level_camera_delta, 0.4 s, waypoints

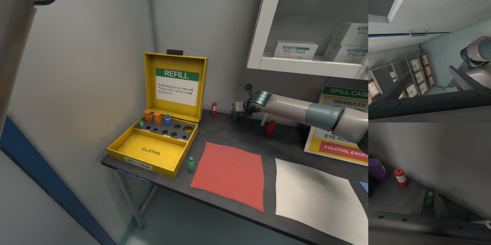R 297 456 722, -4 67 74, 100 0 5, 27. L -291 -155 -105, -22 73 -64, 37 67 64, 128. Base. Head -2 36. Camera 511, 0 59 81, 100 0 0

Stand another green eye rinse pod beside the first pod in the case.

R501500500500500500492 L500500500500500500500 B500500500
